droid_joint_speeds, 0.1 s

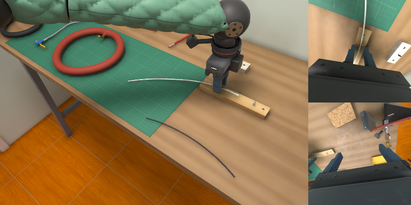R joints 104 25 -91 75 -79 98 -130, 917 -80 979, 0 0 -100, 0 -100 0, 110. L joints 115 38 -122 90 110 -75 142, 866 243 836, 0 0 -100, 99 13 0, 26. Torso joints 450. Camera 391 -5 1378, 43 49 -76, 67 -74 -9

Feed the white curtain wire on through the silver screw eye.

[0.00, 0.00, 0.00, 0.00, 0.00, 0.00, 0.00, 0.00, 0.00, 0.00, 0.00, 0.00, 0.00, 0.00, 0.00, 1.00, 0.000]
